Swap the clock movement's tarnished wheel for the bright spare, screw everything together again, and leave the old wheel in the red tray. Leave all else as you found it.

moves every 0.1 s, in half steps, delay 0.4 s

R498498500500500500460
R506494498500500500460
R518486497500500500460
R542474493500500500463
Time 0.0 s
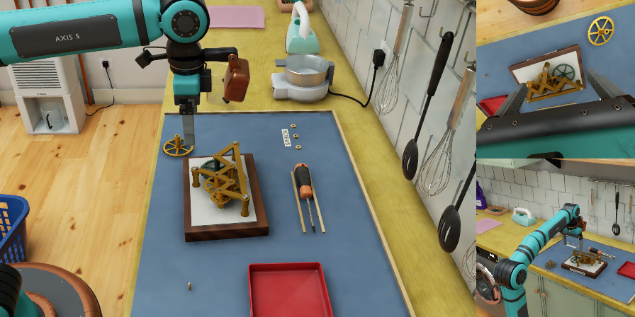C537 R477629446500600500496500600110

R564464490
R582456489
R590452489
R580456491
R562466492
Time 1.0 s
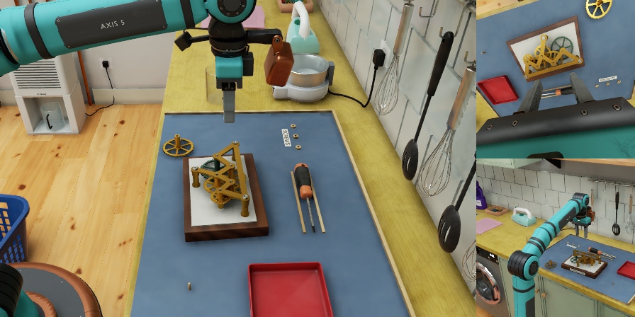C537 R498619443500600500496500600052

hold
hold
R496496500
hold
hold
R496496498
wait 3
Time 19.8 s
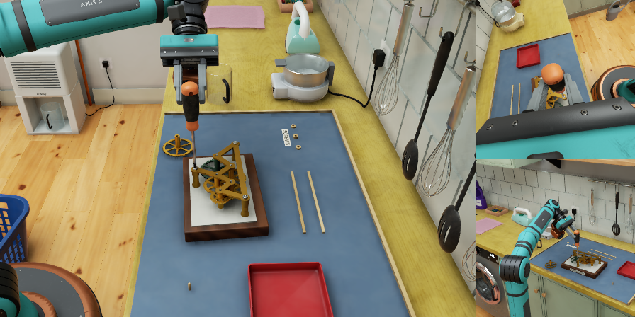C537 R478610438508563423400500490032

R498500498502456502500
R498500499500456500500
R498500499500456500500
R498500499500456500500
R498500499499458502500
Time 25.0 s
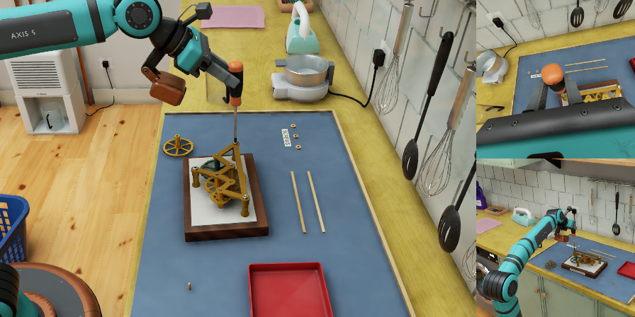C537 R500610462577563512515501401032

hold
R498490500498502500500
R498480500498506500500
R498474500498518500500
R496476498500534500500
R496486498500552500500
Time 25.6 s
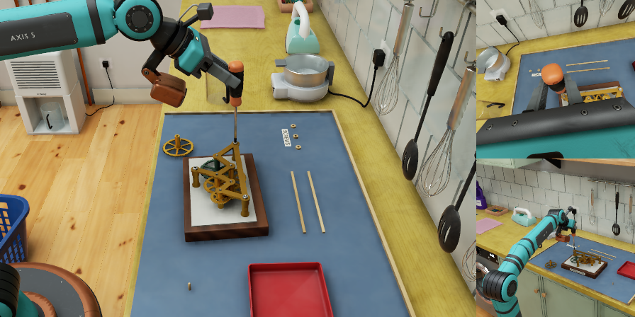C537 R500610462576563513516501401032

R498492496500568500500
R500494496500578498500
R499494496500582498500
R496494495499582498500
R496494495500582500500
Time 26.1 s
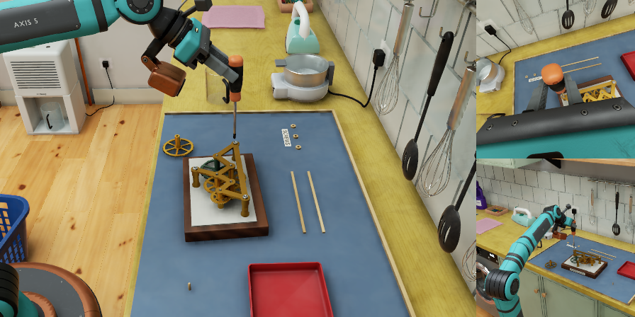C537 R500607462577564493491501400032

R497496495500584500500
R496498495500584500500
R496498496500584500500
R495498493500582500500
R496496495499580502500
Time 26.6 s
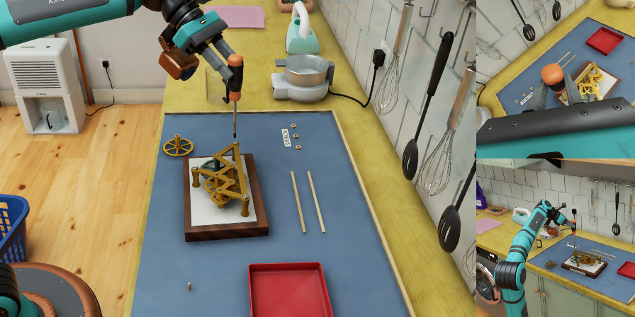C537 R500606461561564453438501421032

R496498496499576502500
R497498497499562502500
R497498495500548500500
R497498493500528500500
hold
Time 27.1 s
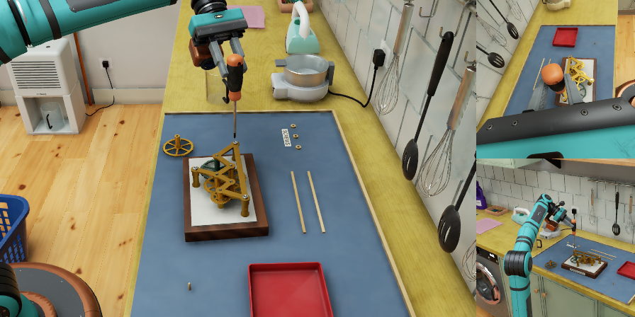C537 R499606460526564427406501467032

hold
hold
hold
hold
hold
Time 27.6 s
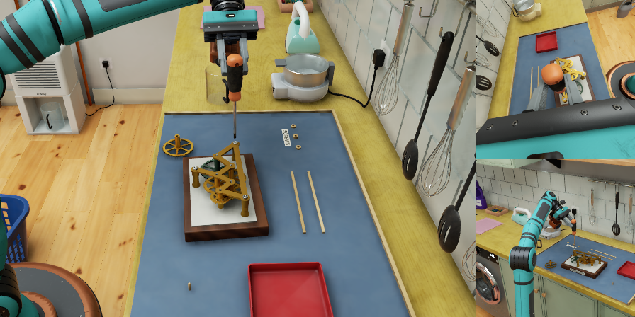C537 R499606460510563423401501488032

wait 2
R500504502
R500510506
R502516508500502500500
R500516506
R498514502
R498512498500498500500
R498506498500494500500
R498502498500488500500
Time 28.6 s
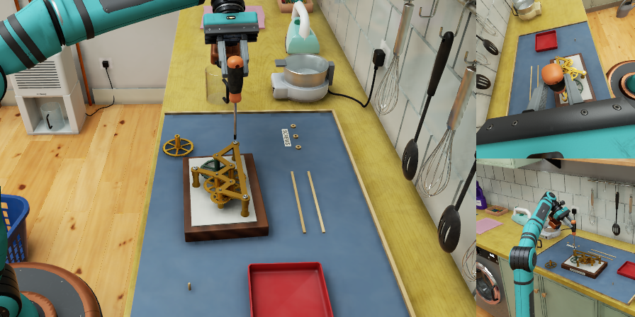C537 R500608461509563423401501489032

R498500498500480500500
R498500496500472500500
R498500496500466500500
R498500498500462500500
R500500498500458500500
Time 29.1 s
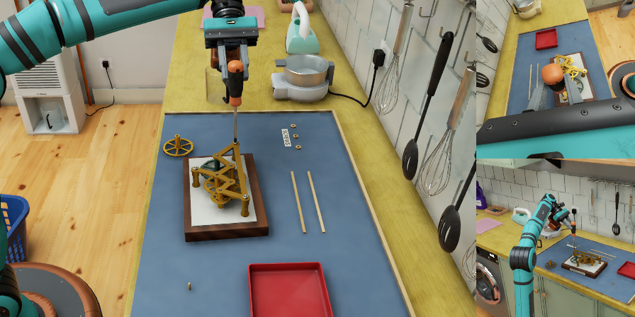C537 R500610462512563423401501485032

R500500498500456500500
R499502498500456500500
R499502497500458500500
R499502497500458500500
R499502497501460503500
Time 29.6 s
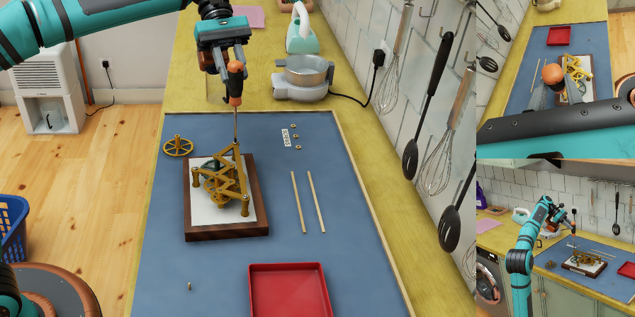C537 R500610461531563429408501461032

R499502497501470503500
hold
hold
hold
hold
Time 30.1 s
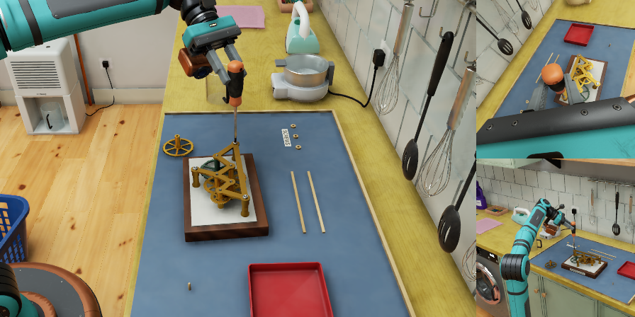C537 R500610461551563441423501436032

R497492498
R498482496
R500474490500506500500
R501470486500508500500
R502478487500508500500
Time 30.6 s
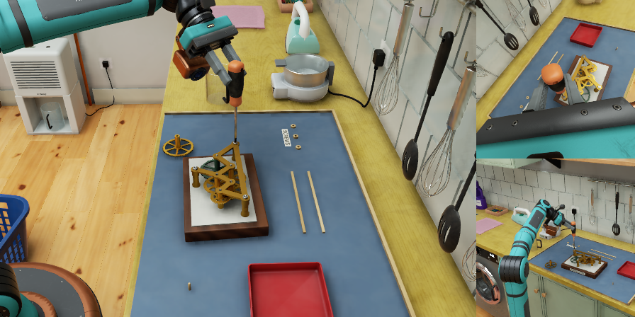C537 R500610461553563443427501432032

hold
R498494496
R497496498
hold
hold
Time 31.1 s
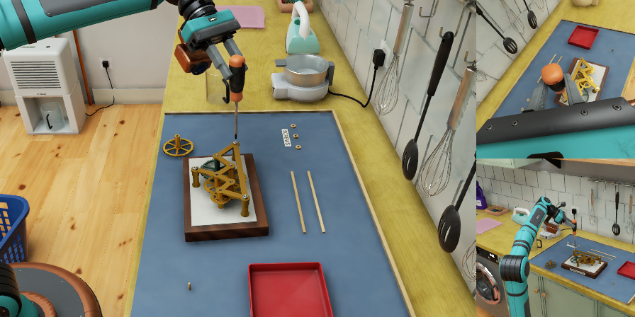C537 R500607460550564442424500435032

R498480499
R500462497501504496500
R502452497505512489500
R509458494514526480500
R518480491524546468500
R529504487535564456500
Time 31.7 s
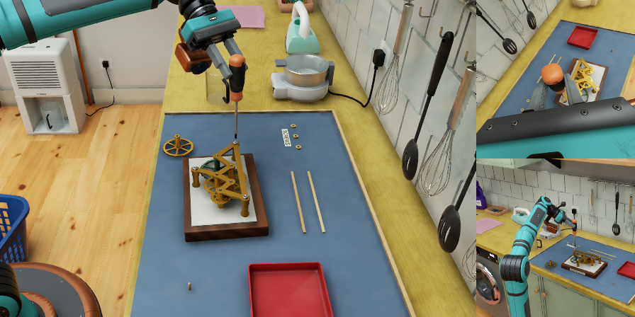C537 R500605460550564441424500435032

R535524485541578445500
R538536485546586441500
R539538486546588438500
R540540487547588436500
R540540485543588435500
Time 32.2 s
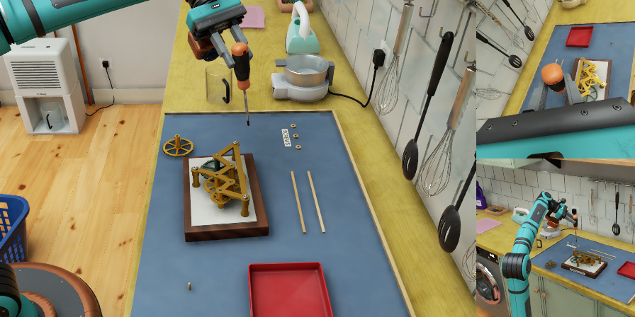C537 R504601459546563437412524460032

R540540487543588433500
R539542485540588434500
R541540487537590433500
R542540486535590435500
R541540487533592435500
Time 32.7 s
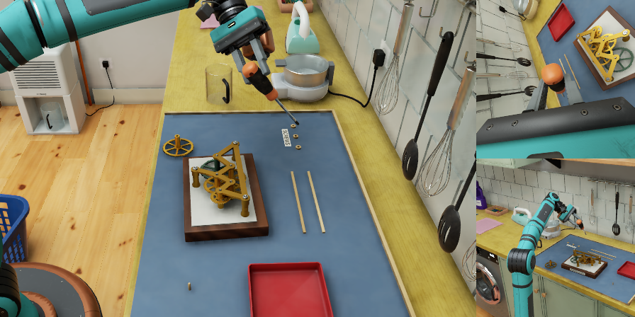C537 R512608456535566434424561522032

R540540487532594435500
R539540487529594434500
R540540487525596436500
R540540487523596438500
R540540488522598439500
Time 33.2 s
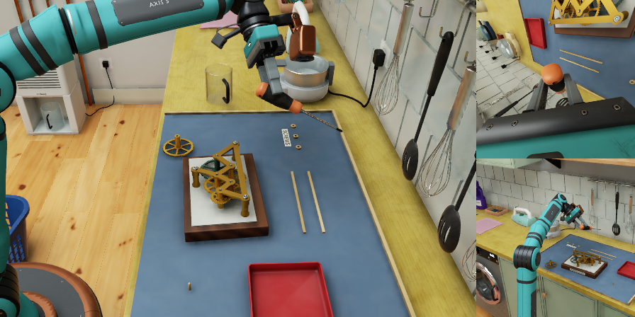C537 R522618454522571433496569572032

R540542489521598439500
R540548488521600439500
R540558489519596443500
R533580492517582449500
R527604494512566462500
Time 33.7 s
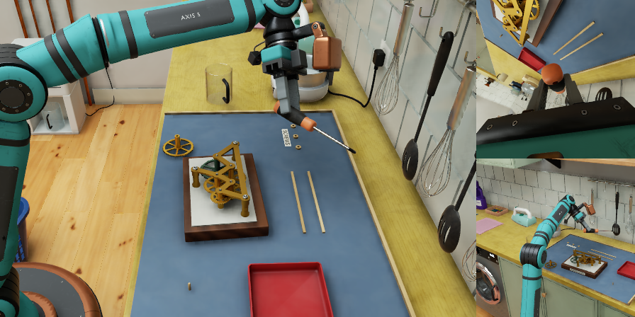C537 R529626452511576435564544563032

R514622496507542475500
R507628497505522487500
R502618498
R498598498
R498570498
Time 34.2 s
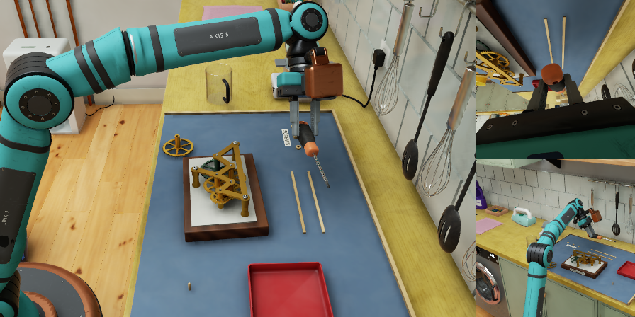C537 R538643450501582442600504508032

R498548498
R498524498
hold
hold
hold
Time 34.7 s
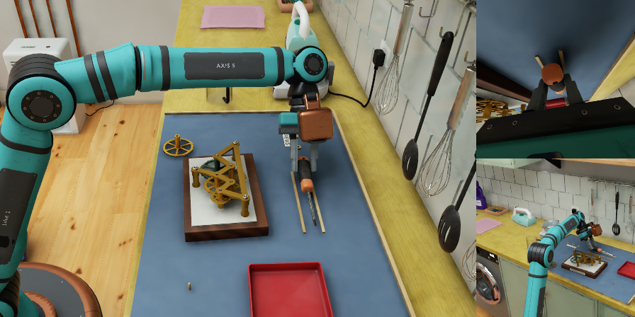C537 R538665450501582443600501502032

R498498500500502498519
hold
hold
R498496498
R498488498
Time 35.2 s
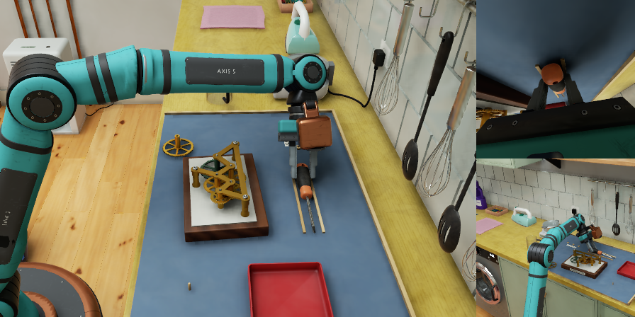C537 R538667450501582443600500502036

R498472498
R498448498
R498424498
R490406499504502500467
R474396504510506501500
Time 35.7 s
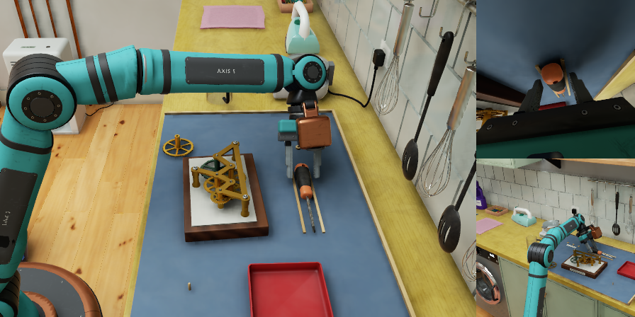C537 R538666450501582443600500502051

R445408511524512500500
R410434524538520499500
R382464530550528497500
R367486535558534493500
R365498538560534490500
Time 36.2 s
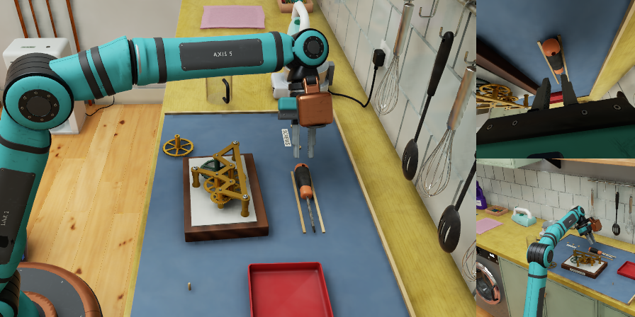C537 R535649451499585447600500499018

R369504540559534489500
R388512535551528488500
R417520525537522492500
R452522513523514494500
R477516507
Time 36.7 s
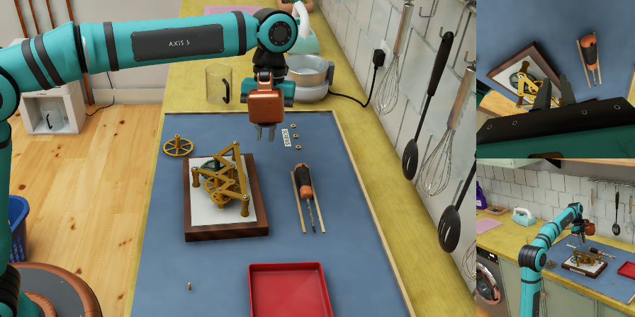C537 R510645458497598483597499478018

hold
hold
hold
hold
hold
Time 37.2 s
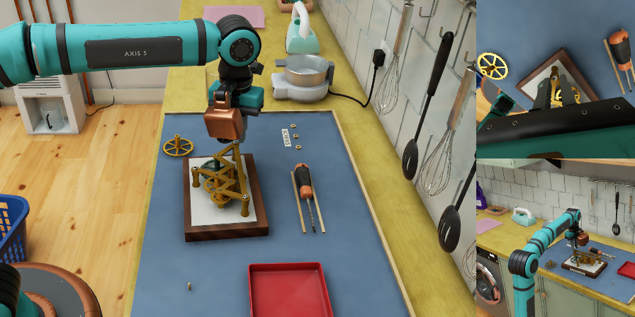C537 R500648462500600500595500467018

hold
R497496499
hold
hold
R498502501
R498506501
R498510501
R497510499500500500490
R497508499
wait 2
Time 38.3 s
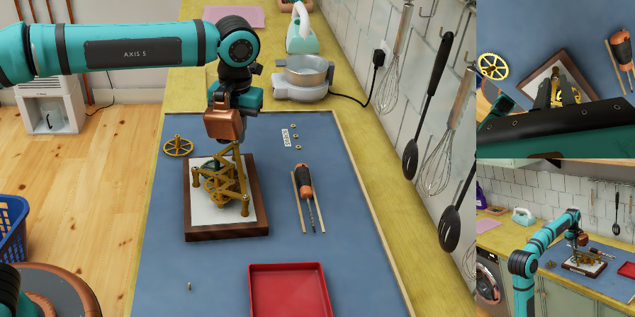C537 R500649462500600500595500467018

R497502499500492500500
R497502499500456500500
R497502499500414500500
R498502499500380500500
R498502498500366500500
R498502500500362500500
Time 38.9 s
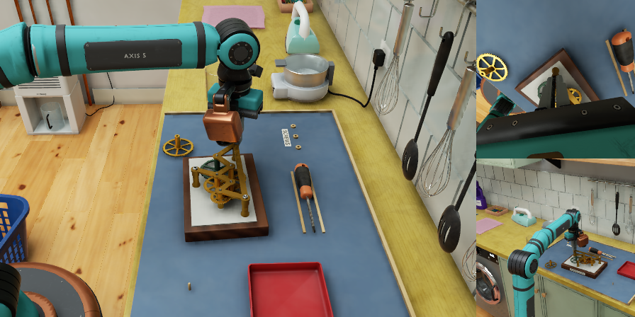C537 R500650462501600500595500468005

R498502500498362500500
R498502499498362499500
R498502499500362500500
R499502499500362500500
R497502499500362500500
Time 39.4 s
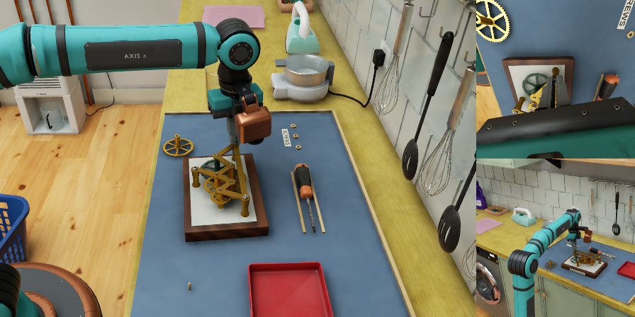C537 R499650462500600501587500550005

R497502499500362500500
R498502500502362500500
R498502500502362500500
R498502500502360500500
R498502499500360500500
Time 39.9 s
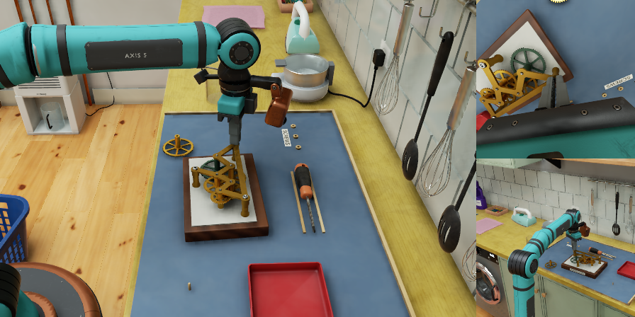C537 R499650462500600500508500600005

R498502499500362500500
R497502500500362500500
R497502499500362500500
R498502501501362502500
R498502500500362502500
